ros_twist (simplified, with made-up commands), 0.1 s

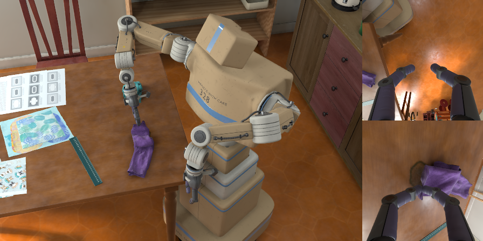R 295 -298 830, 14 42 -90, 40 81 44, 0, tips 0 -8 143, 0 6 143. L 449 204 936, 8 -3 -100, 49 87 1, 30, tips 0 24 146, 0 -23 147. Base. Camera 1100 829 2265, -48 -50 -72, -73 69 1

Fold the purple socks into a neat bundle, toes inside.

right_twist: {linear: {x: 0.034, y: 0.083, z: 0.092}, angular: {x: -0.30, y: 0.11, z: -0.05}}
right_gripper: {position: 0.000}
right_thumb: {thumb_x: 0.000, thumb_y: 0.000, thumb_z: 0.000}
right_index: {index_x: 0.000, index_y: 0.000, index_z: 0.000}
left_twist: {linear: {x: 0.000, y: 0.000, z: 0.000}, angular: {x: 0.00, y: 0.00, z: 0.00}}
left_gripper: {position: 0.030}
left_thumb: {thumb_x: 0.000, thumb_y: 0.000, thumb_z: 0.000}
left_index: {index_x: 0.000, index_y: 0.000, index_z: 0.000}
cmd_vel: {linear: {x: 0.000, y: 0.000}, angular: {z: 0.00}}
